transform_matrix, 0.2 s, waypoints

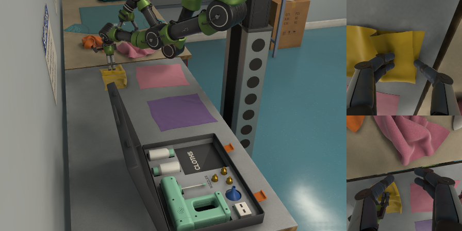R 400 -489 148, -2 0 -100, -100 3 2, 42, tips 0 -30 146, 12 29 146, -12 29 146. L 522 -357 19, 0 5 -100, 8 -100 -5, 40, tips 0 29 146, 12 -28 147, -12 -28 147. Base. Camera 563 1454 884, -18 -81 -56, -98 22 0
right matrix: -0.034 -0.999 -0.019 0.400 -0.999 0.034 -0.001 -0.489 0.001 0.019 -1.000 0.148; gripper: 0.042; thumb: 0.000 -0.030 0.146; index: 0.012 0.029 0.146; middle: -0.012 0.029 0.146
left matrix: 0.997 0.076 -0.004 0.522 0.076 -0.996 0.048 -0.357 0.000 -0.048 -0.999 0.019; gripper: 0.040; thumb: 0.000 0.029 0.146; index: 0.012 -0.028 0.147; middle: -0.012 -0.028 0.147
base: 0.000 0.000 0.000

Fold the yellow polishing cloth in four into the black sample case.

right matrix: -0.034 -0.999 -0.020 0.400 -0.999 0.034 0.000 -0.489 0.001 0.020 -1.000 0.148
left matrix: 0.997 0.076 -0.004 0.522 0.076 -0.996 0.049 -0.357 -0.001 -0.049 -0.999 0.015
